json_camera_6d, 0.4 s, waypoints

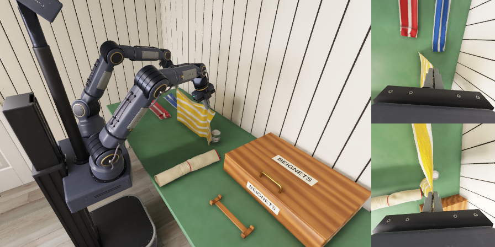R 117 -92 1081, 29 69 67, 80 -56 23, 3. L -62 -248 1324, 29 68 67, 80 -56 23, 2. Base. Camera 794, -1 -84 -55
{"right": {"position": [0.117, -0.092, 1.081], "rotation": [-0.525, -0.466, 0.712, 0.799, -0.557, 0.225], "gripper": 0.003}, "left": {"position": [-0.062, -0.248, 1.324], "rotation": [-0.530, -0.464, 0.710, 0.795, -0.562, 0.226], "gripper": 0.002}, "base": [0.000, 0.000, 0.000]}

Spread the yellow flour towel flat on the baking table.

{"right": {"position": [0.096, -0.072, 1.081], "rotation": [-0.526, -0.467, 0.711, 0.800, -0.556, 0.226], "gripper": 0.003}, "left": {"position": [-0.083, -0.228, 1.324], "rotation": [-0.531, -0.464, 0.709, 0.795, -0.562, 0.228], "gripper": 0.002}, "base": [0.000, 0.000, 0.000]}
